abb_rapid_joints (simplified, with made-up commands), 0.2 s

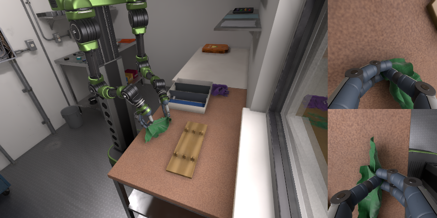R joints 5 -15 123 12 -69 162, 426 -234 96, 1 -1 -100, -98 -21 0, 0, tips 0 -9 143, 12 -2 145, -12 1 145. L joints -31 -15 106 11 -31 164, 437 -12 31, 29 -19 -94, 72 -61 34, 0, tips 0 9 142, 12 7 142, -12 -1 146. Torso joints 680. Base. Camera 996 -829 768, -48 67 -57, 84 54 -6
T_ROB_R: MoveAbsJ [5.5,-15.2,123.2,11.8,-69.4,161.8], v10, fine, tool0;
T_ROB_R: g_MoveTo 0.0;
T_ROB_R: Set_thumb [0.0,-9.1,143.1];
T_ROB_R: Set_index [11.5,-1.6,144.9];
T_ROB_R: Set_middle [-11.5,0.8,145.3];
T_ROB_L: MoveAbsJ [-31.4,-15.0,105.8,11.3,-31.3,164.2], v10, fine, tool0;
T_ROB_L: g_MoveTo 0.0;
T_ROB_L: Set_thumb [0.0,9.2,141.7];
T_ROB_L: Set_index [11.5,6.8,142.1];
T_ROB_L: Set_middle [-11.5,-1.2,145.6];
Set_torso [679.8];
Set_base [0.0,0.0,0.0];

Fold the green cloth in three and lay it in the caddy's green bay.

T_ROB_R: MoveAbsJ [5.6,-14.9,123.6,11.8,-70.2,161.8], v30, fine, tool0;
T_ROB_R: Set_thumb [0.0,18.1,126.2];
T_ROB_R: Set_index [11.5,-23.1,131.1];
T_ROB_R: Set_middle [-11.5,-21.1,131.5];
T_ROB_L: Set_thumb [0.0,-14.1,127.3];
T_ROB_L: Set_index [11.5,21.9,131.4];
T_ROB_L: Set_middle [-11.5,21.6,131.9];
Set_base [-0.1,-0.1,0.0];
